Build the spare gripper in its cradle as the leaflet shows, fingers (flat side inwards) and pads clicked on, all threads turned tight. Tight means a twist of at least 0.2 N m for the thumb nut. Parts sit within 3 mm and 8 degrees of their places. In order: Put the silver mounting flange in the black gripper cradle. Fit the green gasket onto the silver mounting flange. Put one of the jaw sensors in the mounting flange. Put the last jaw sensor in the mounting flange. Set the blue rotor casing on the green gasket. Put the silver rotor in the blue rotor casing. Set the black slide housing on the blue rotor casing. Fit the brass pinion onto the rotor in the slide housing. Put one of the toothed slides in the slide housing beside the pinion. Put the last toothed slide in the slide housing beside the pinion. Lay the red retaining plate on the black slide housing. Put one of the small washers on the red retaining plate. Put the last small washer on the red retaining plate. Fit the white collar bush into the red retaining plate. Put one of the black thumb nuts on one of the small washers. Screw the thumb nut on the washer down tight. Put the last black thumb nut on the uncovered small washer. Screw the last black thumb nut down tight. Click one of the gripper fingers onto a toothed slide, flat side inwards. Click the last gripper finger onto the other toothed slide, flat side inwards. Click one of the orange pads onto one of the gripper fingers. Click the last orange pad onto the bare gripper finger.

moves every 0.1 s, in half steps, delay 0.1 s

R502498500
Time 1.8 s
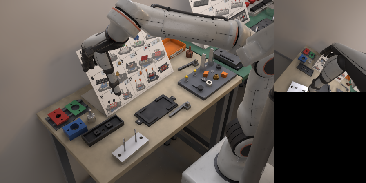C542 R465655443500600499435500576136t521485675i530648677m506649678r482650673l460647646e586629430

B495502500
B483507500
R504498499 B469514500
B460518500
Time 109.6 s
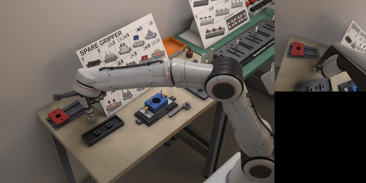C542 R442719470499600500480500598000t522554676i523580678m509562598r486557587l470557578e554638417

R504494501m500500496r499501496l500501497
R504488501
R502476500m500500496r499501496l500501497
R502466498
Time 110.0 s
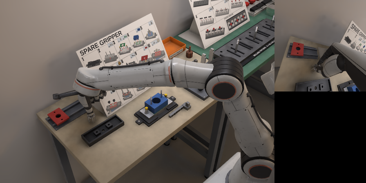C542 R442718470499600500480500598000t522554676i523580678m509562594r486558583l470558575e554638417

R502458498m500501497l500501498
R504454501m500501497r500502498
R502454500
R502460500
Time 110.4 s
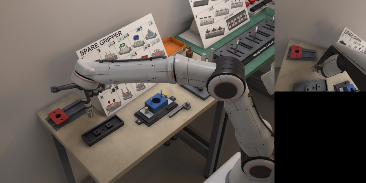C542 R442709470499600500480500598000t522554676i523580678m509563590r486559580l469559573e555638417

R502472498
R504486501
hold
R502496500
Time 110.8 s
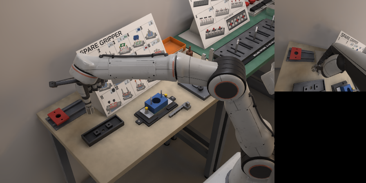C542 R442705470499600500480500598000t522554676i523580678m509563589r486560580l469559572e556638417

hold
R510494500
R522490502502496500500
R540480506502492500500
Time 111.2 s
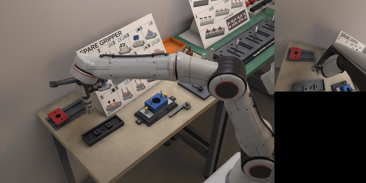C542 R443705470499600500480500598000t522554676i523580678m509563589r486560580l469559572e556637417

R553474509500488500500
R569468514500486500500
R584464517500482500500
R597460517500480500500
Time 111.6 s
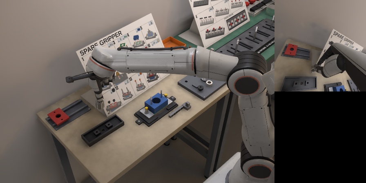C542 R453701472499600501472499596000t522554676i523580678m509563589r486560580l469559572e568633415

R598456518500478500500
R598456518500478500500
R598458518500480500500
R598458518500480498500
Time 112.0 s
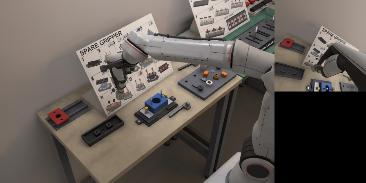C542 R474692475498600501456498590000t522554676i523580678m509563589r486560580l469559572e590629410

R598458518500480498500
R598460518500480498500
R600462518500480498500
R586486517500482498500
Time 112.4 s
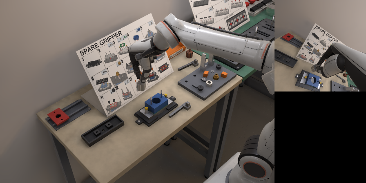C542 R498683479498600502441498580000t522554676i523580678m509563589r486560580l469559572e607630400

R565528513500486498500
R541560508500492498500
R518568504
R504560501
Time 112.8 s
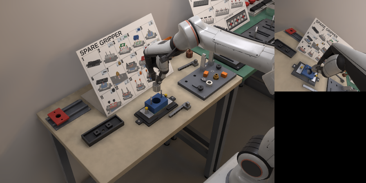C542 R510691482498600502434497575000t521554676i523580678m509563589r486560580l469559572e613633391

R500552500
R500538500500500500500
R500524500
R502512500
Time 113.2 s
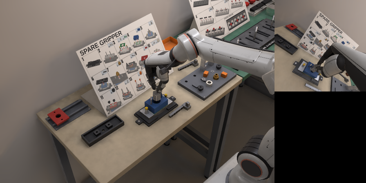C542 R510701482498600502434498575000t522554676i523580678m509563589r486560580l469559572e613633391

R502504500
Rt502511496m500501500r500501500
hold
hold
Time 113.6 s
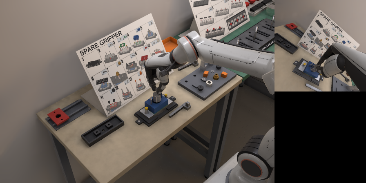C542 R510703482498600502434497575000t522554676i523580678m509564589r486560580l469559572e613633391

hold
hold
R500498500
hold
hold
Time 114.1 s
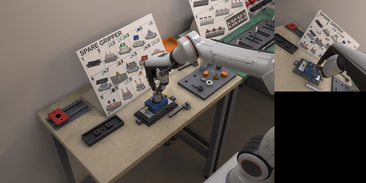C542 R510703482498600502434497575000t522554676i523580678m509564589r486561580l469559572e613633391

hold
R500500502
R499502504500498500500
R499504504
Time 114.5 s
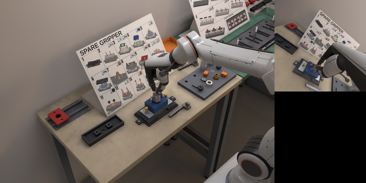C542 R510703482498600502433497575000t522554676i523580678m509564589r486561580l469559572e613633391

R500502502
R500504500
R500504500
R500504500
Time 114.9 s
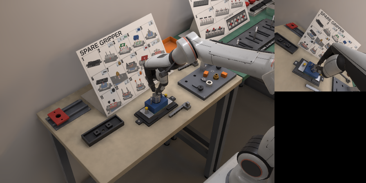C542 R510704482498600502433498574000t522554676i523580678m509564589r486561580l469559572e613632391

R500502500
R502504500
R502504500
R502506500
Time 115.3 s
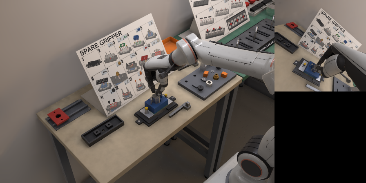C542 R509705482498600502433498574000t522554676i523580678m509564589r486561580l469559572e612632392

R500508500
R500508500
R502508500
R502508500
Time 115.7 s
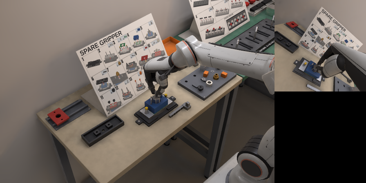C542 R509708482498600502433498574000t522554676i523580678m509564589r486561580l469559572e612632392

R502508500
R500508500
R500508500
R502508498
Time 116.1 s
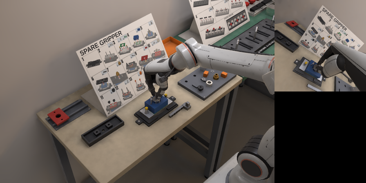C542 R509710482498600502433497574000t522554676i523580678m509564589r486561580l469559572e612632392

R502508498
R502506500
R500504502
R500502500
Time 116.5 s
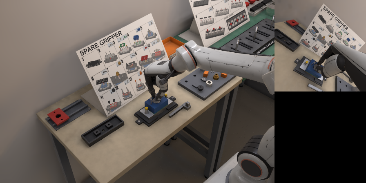C542 R509712482498600502433498574000t522554676i523580678m509564589r486561580l469559572e612632392

hold
R502502500
hold
hold
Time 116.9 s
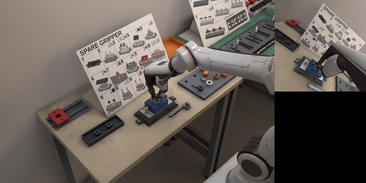C542 R509712482498600502433497574000t522554676i523580678m509564589r486561580l469559572e612632392

hold
R500498500
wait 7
Rt501507498i501492497
Rt500502499i500498499
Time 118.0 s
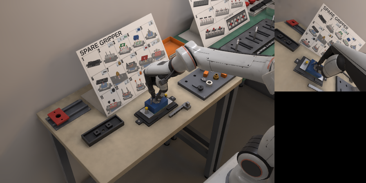C542 R509712482498600502433497574000t522554676i523580678m509564589r486561580l469559572e612632392

Rt500499500i500501500
Rt500499500i500501500
Rt500499500i500502500
Rt500498500i499503500
Rt500494500i499507500m500500503r500499502l500499502
Rt500488500i499512500m500497506l501497504
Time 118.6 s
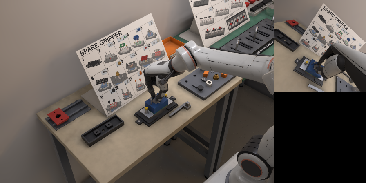C542 R509712482498600502433497574001t522551676i523582678m509564589r486561580l469559572e612632392

Rt500484500i499516500m500498511r500497509l501497508
Rt500482500i499517500m500500507r500498506l501499505
Rt500482500i499517500m500501506l500499503
Rt500486500i500513500r500500503l500500502
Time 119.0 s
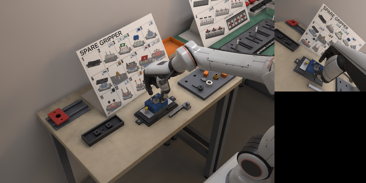C542 R509712482498600502433497574029t521532676i521601678m509563599r486558587l469556579e612632392

Ri500508500m499499505l500500502
Rr500500503l501500502
Rm500499503r500500503l501500502
Rr500500503l501500502
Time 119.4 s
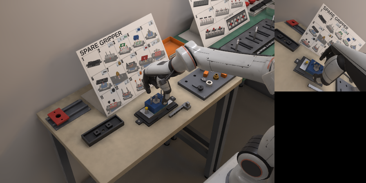C542 R509712482498600502433497574045t522521676i521612678m508562604r486558590l469556582e612632392

Rm500500501l500500502
Rr500499502
Rl500499501
R502494500
R502484500
R502468500
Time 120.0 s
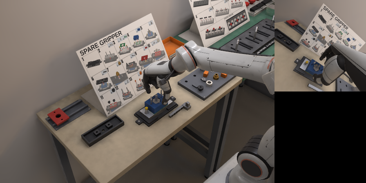C542 R509712482498600502433498574045t521520676i521612678m509562606r486557594l469555584e612632392

R498452500
R489438494
R472436486
R446464473
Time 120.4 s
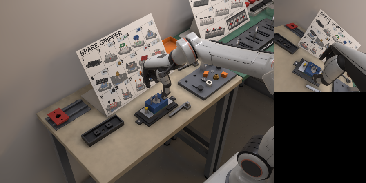C542 R508702482498600502433497574045t521520676i521612678m509562606r486557594l469555584e613632392

R422498460498502498500
R411520456
R411526454
R413528454
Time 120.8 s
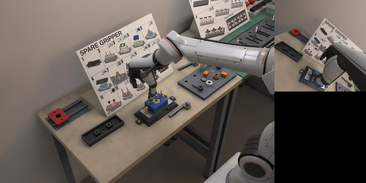C542 R494699474500600502434499575045t521520676i521612678m509562606r486557594l469555584e608630400

R415526455497502504500
R415526457
R415526457500500502500
R417528457500500502500
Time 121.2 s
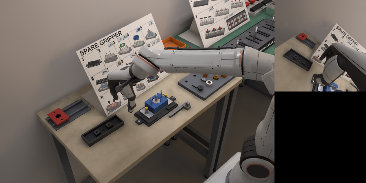C542 R474705465500600501435499576045t521520676i521612678m509562606r486557594l470555584e596629408

R424532460
R445540471
R463546480
R482546490
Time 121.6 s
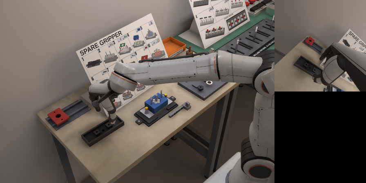C542 R458712456500600501435499576045t521520676i521612678m509562606r486557594l470555584e582629411

R495540497
R500530500
R502516500
R504508501
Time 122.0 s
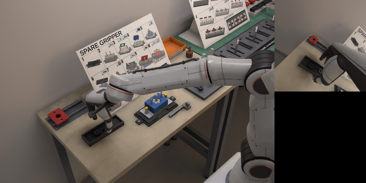C542 R455720455500600501435499576045t521520676i521612678m509562606r486557594l470555584e578630412

hold
hold
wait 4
R504496501
hold
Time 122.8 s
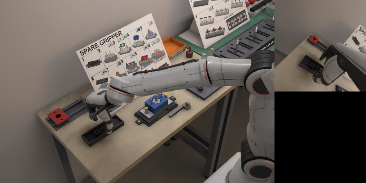C542 R455722455499600501435499576045t521520676i521612678m509562606r486557594l470555584e578630412

hold
R502500500
R504506501500502500500
R504514501
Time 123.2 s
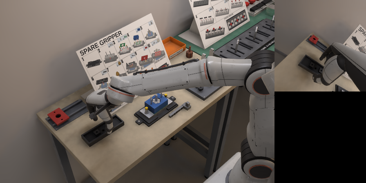C542 R455722455499600501435499576045t521520676i521612678m509562606r486557594l470555584e578630412

R504520501
R504520501
R504516501
R502512500
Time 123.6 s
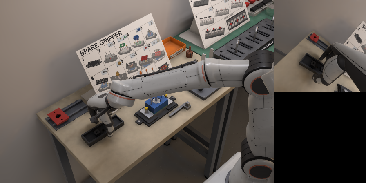C542 R455727455499600501436499577045t521520676i521612678m509562606r486557594l470555584e577630412

R502510500
R502506500
hold
hold
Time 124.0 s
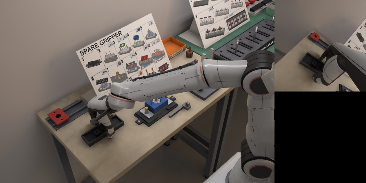C542 R455729455499600501436499577045t521520676i521612678m509562606r486557594l470555584e576630412

Rt500504500i500497500
Rt500506500i500495500
Ri500495500
Rt500505500i500495500
Rt500504500i500495500
Rt500504500i500495500
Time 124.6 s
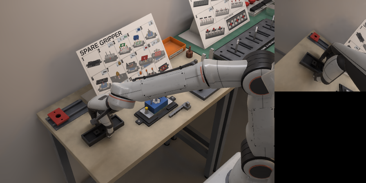C542 R455729455499600501436499577037t521526676i522607678m509562606r486557594l470555584e576630412

Rt500499500i500495500
Rt500503499i500496499
Rt501511498i501489498m500500496r500501497l501501497
Rt501519497i502482496m500499495r500500496l501501496
Rt501521497i502481496r500500496
